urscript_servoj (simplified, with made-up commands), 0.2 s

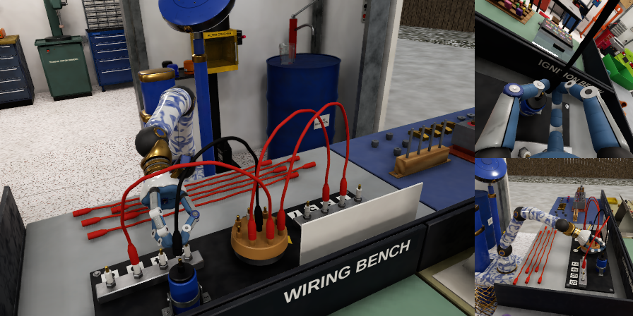R joints -1 23 -30 76 59 28 33, 737 -192 172, 91 -10 -39, -9 -99 5, 7, tips 0 -15 145, 7 8 144, -3 8 143. Torso joints 267. Base. Camera 1258 -283 592, -82 36 -45, 42 91 -4
servoj([-0.0146, 0.3941, -0.5305, 1.3212, 1.0346, 0.4864, 0.5829])
rq_move(242)
set_thumb([0.000, -0.015, 0.145])
set_index([0.007, 0.008, 0.144])
set_middle([-0.003, 0.008, 0.143])
set_torso([0.267])
set_base([0.000, 0.000, 0.0000])

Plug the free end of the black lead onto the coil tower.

servoj([-0.0046, 0.3805, -0.5054, 1.3686, 1.0848, 0.4598, 0.5724])
rq_move(243)
set_thumb([0.000, 0.005, 0.134])
set_index([-0.013, -0.008, 0.127])
set_middle([0.012, -0.007, 0.128])
set_base([0.000, 0.000, -0.0002])
